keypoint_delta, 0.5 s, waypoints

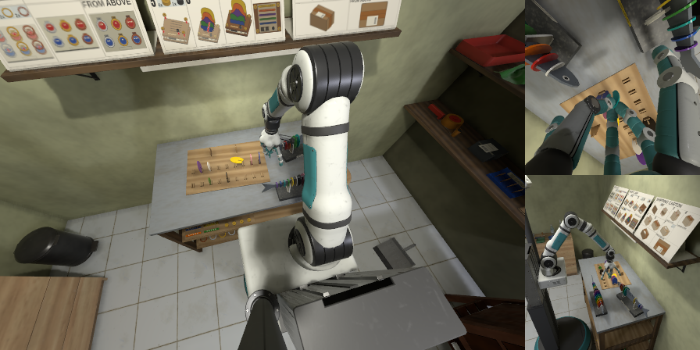R 38 718 568, -1 100 -1, -96 -1 -29, 2, tips 0 -7 147, 89 -29 145, 6 8 147, -6 7 148, -90 -29 145. Base. Head -14 59. Camera 897, 0 86 51, 100 0 0

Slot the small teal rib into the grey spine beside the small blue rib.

R674491572496500497506500496t500507496i500500500m495494496r505493495l500500500 B500500500
